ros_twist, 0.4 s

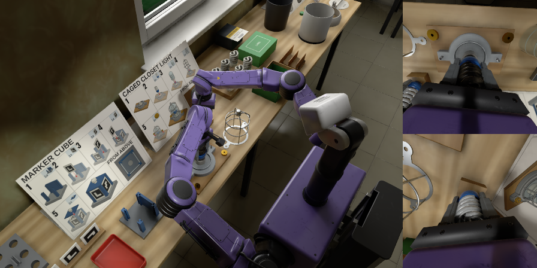R 621 -245 54, 0 0 -100, 86 51 0, 45. L 494 -54 94, 0 0 -100, 11 99 0, 45. Base. Camera 28 540 1153, 38 -49 -78, -79 -61 -1

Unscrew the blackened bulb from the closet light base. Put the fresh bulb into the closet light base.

right_twist: {linear: {x: 0.000, y: 0.000, z: 0.000}, angular: {x: 0.00, y: 0.00, z: 0.00}}
right_gripper: {position: 0.039}
left_twist: {linear: {x: -0.001, y: 0.000, z: 0.000}, angular: {x: 0.01, y: 0.00, z: 0.69}}
left_gripper: {position: 0.039}
cmd_vel: {linear: {x: 0.000, y: 0.000}, angular: {z: 0.000}}
